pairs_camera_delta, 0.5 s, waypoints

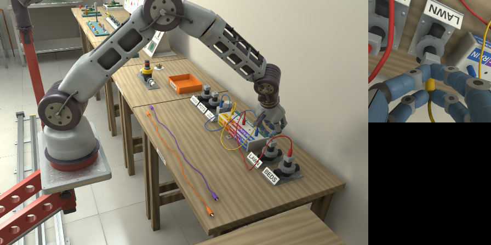R 319 30 1163, 25 64 73, -75 -35 57, 0, tips 18 -3 145, 18 5 146, -18 8 147, -18 -8 147. Base. Camera 1602, 2 -86 -51

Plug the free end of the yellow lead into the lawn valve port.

position x=-2 y=+20 z=+11 rotation rx=+0.2 ry=+0.3 rz=-0.4 thumb thumb_x=+0 thumb_y=+32 thumb_z=-24 index index_x=+0 index_y=-45 index_z=-40 middle middle_x=+0 middle_y=-49 middle_z=-42 ring ring_x=+0 ring_y=+48 ring_z=-41 | base forward=+0 left=+0 turn_left=+0.0
